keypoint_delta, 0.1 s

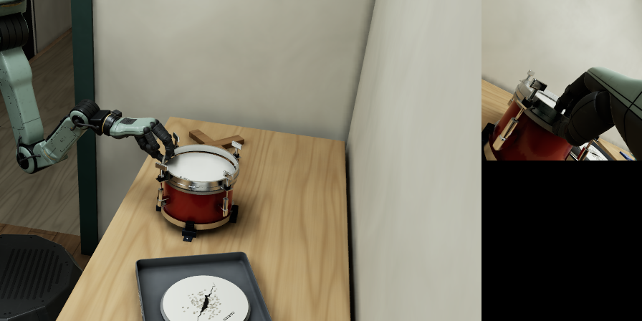R -137 880 1569, 67 72 -20, 66 -69 -28, 9, tips 17 42 148, 30 69 149, 6 70 149, -14 52 67. Base. Camera 1848, 5 49 87, 100 -9 0

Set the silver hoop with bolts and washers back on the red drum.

R497501500510492497498503502t504525491i498483493m501483490r500500500 B500500500
